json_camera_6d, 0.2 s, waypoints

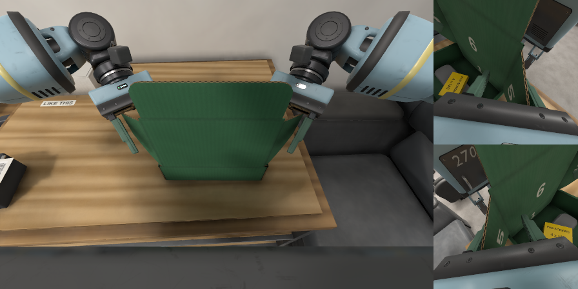R 115 -11 376, -44 89 10, -85 -45 29, 66. L -132 -12 378, 46 88 12, -82 47 -31, 66. Base. Head 0 55. Camera 1287, 0 -57 -82
{"right": {"position": [0.115, -0.011, 0.376], "rotation": [-0.308, -0.042, -0.950, -0.845, -0.446, 0.294], "gripper": 0.066}, "left": {"position": [-0.132, -0.012, 0.378], "rotation": [0.328, -0.041, -0.944, -0.825, 0.475, -0.307], "gripper": 0.066}, "base": [0.000, 0.000, 0.000], "head": [-0.001, 0.959]}

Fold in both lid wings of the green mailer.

{"right": {"position": [0.111, -0.010, 0.394], "rotation": [-0.394, -0.246, -0.886, -0.596, -0.665, 0.450], "gripper": 0.088}, "left": {"position": [-0.129, -0.011, 0.396], "rotation": [0.403, -0.241, -0.883, -0.572, 0.687, -0.448], "gripper": 0.088}, "base": [0.000, 0.000, 0.000], "head": [-0.003, 0.959]}
